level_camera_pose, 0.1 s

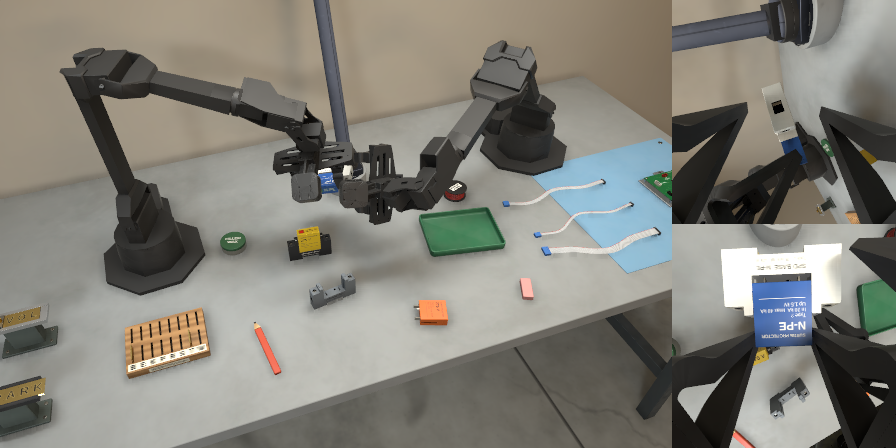R -47 667 829, 20 95 25, 98 -18 -9, 44. L 3 669 861, -61 34 71, -2 89 -45, 66. Camera 818, -3 68 73, 100 4 0
R488667457520595525598482491044 L501667465439534571498589455066

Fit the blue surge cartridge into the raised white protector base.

R488667457520595525598482491034 L502666465430540559489576436066
